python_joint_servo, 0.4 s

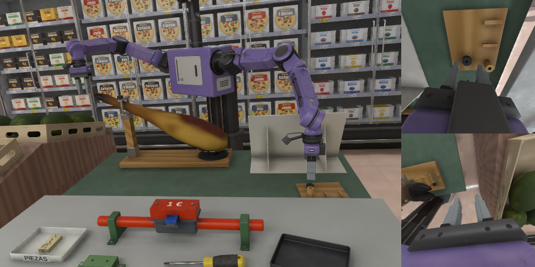R joints 128 44 54 80 84 106 -42, 569 -301 1173, 0 1 -100, 58 -82 0, 33. L joints 35 99 98 65 -41 -62 91, 245 746 872, 0 0 -100, 88 47 0, 41. Torso joints 838. Base. Camera 1244 1258 1383, -65 -70 -29, -71 70 -9
right.servo_j([2.239, 0.766, 0.941, 1.392, 1.465, 1.855, -0.738])
right.gripper.move(0.033)
left.servo_j([0.618, 1.731, 1.702, 1.142, -0.724, -1.083, 1.580])
left.gripper.move(0.041)
torso.move(0.838)
base.move(0.000, 0.000, 0.000)

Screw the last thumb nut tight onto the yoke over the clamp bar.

right.servo_j([2.238, 0.765, 0.941, 1.391, 1.465, 1.855, -0.738])
left.servo_j([0.615, 1.712, 1.688, 1.131, -0.724, -1.061, 1.570])
